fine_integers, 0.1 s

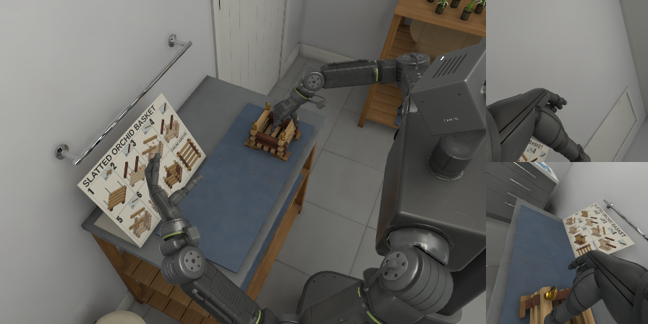R 432 -373 166, -1 3 -100, 76 65 2, 56, tips 12 -8 104, 13 85 105, 5 36 63, -8 33 56, -18 33 50. L 567 115 510, -7 -99 15, -95 2 -30, 81, tips 13 10 103, 18 -89 104, 3 -89 105, -11 -90 102, -24 -88 86. Base. Camera 280 551 1195, 19 -57 -80, -95 -30 0
43210,-37299,16615,-13064,-28343,-440,5633,1247,-794,10383,1297,8549,10476,512,3650,6269,-815,3344,5563,-1798,3290,4959,56729,11544,51040,8939,-13203,14616,8060,1263,1030,10332,1775,-8899,10427,334,-8948,10526,-1057,-9013,10209,-2361,-8787,8574,0,0,0

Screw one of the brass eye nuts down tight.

43059,-38012,16722,-11058,-29612,-493,3502,1256,689,10410,1297,7149,10576,512,3648,6251,-816,3344,5568,-1740,3297,4910,56713,11530,51046,8925,-13214,14628,8060,1263,1029,10332,1775,-8898,10428,334,-8947,10526,-1057,-9014,10208,-2361,-8787,8574,-12,5,0
